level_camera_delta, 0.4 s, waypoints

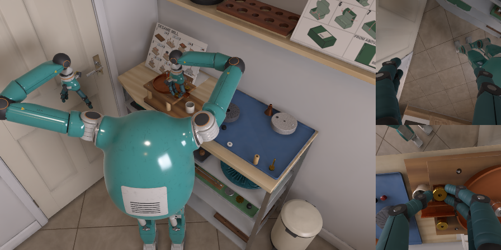R -59 1049 1230, 0 100 0, -72 0 69, 20, tips 0 -18 146, 12 20 147, -12 18 147. L -539 959 1061, 1 100 0, 93 -1 -37, 126, tips 0 75 145, 12 -74 147, -12 -74 147. Base. Camera 1198, 0 73 69, 100 0 0

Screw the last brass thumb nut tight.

R499501499500535500480t500523488i500480492m500481492 L500500500 B500500500
